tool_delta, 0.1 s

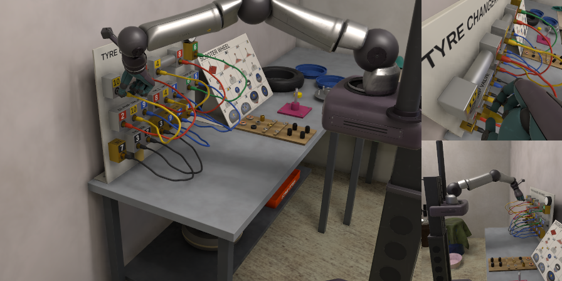R -245 515 1312, -45 89 7, 48 17 86, 2, tips 18 34 106, 19 57 108, 7 45 62, -10 42 56, -22 42 51. Base. Camera 1616, 0 45 89, 100 -1 0

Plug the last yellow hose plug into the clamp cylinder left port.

R505500502500500500498t502514492i503485491m500499501r500500500l501500500 B500500500
